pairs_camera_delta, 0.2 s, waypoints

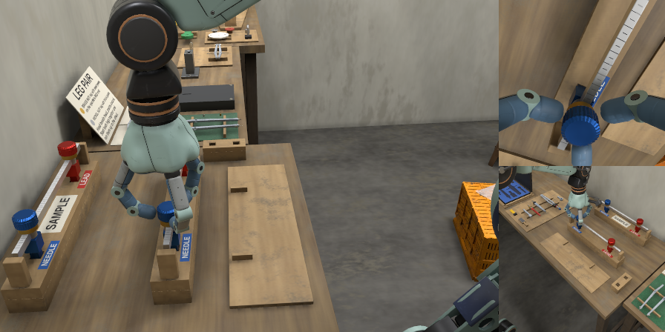R -107 68 648, 3 86 51, 100 -1 -5, 35, tips 0 -26 133, 22 13 132, -22 13 132. Camera 477, -3 -86 -50

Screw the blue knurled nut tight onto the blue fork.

position x=+0 y=+1 z=+0 rotation rx=+0.6 ry=+16.3 rz=+9.5 grip=-11 thumb thumb_x=+0 thumb_y=+5 thumb_z=+0 index index_x=-6 index_y=-3 index_z=+0 middle middle_x=+6 middle_y=-3 middle_z=+0
